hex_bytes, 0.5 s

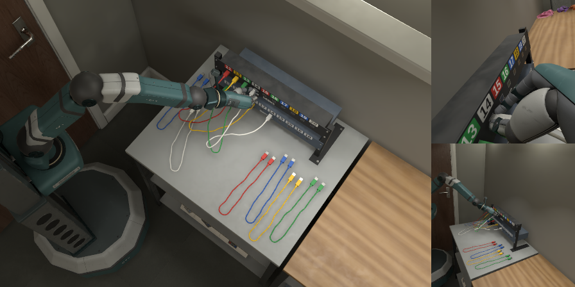R 112 1467 813, 48 54 69, 81 4 -59, 0, tips 14 38 123, 16 60 126, 7 45 63. Base. Camera 2480, -1 92 38, 100 1 0

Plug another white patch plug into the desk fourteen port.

7B483C77C7D9803816FFF8017ED8108008008008008008007FF800804
